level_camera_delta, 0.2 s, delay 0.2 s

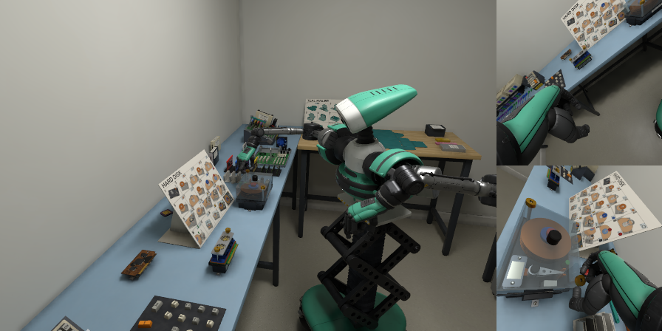R -19 655 1548, 1 100 1, -68 1 -74, 16, tips 17 25 107, 17 68 107, 6 43 74, -10 40 66, -21 39 59. L 309 538 785, 1 100 1, 97 0 -25, 21, tips 15 -22 125, 15 -72 126, 7 -43 74, -10 -40 66, -21 -39 60. Base. Camera 762, -1 37 93, 100 2 0

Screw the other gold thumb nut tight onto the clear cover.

R499501499499393499501t500500500i500500500m500500500r500500500l501500500 L500500500500500500499t500500500i500500500m500500500r500500500l500500500 B500500500
